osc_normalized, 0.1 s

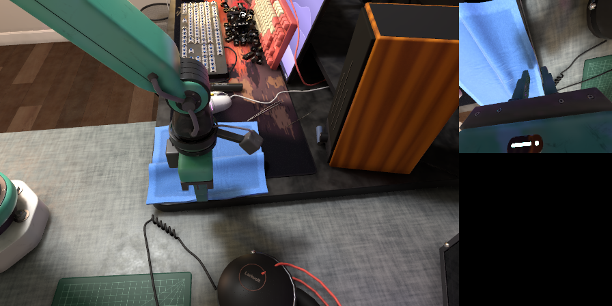R 383 11 790, 0 0 -100, -4 -100 0, 25. Camera 410 -298 1237, 5 65 -76, 100 -10 -2

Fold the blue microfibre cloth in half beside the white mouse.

[0.001, 0.000, -0.039, 0.000, 0.000, 0.000, 0.55]
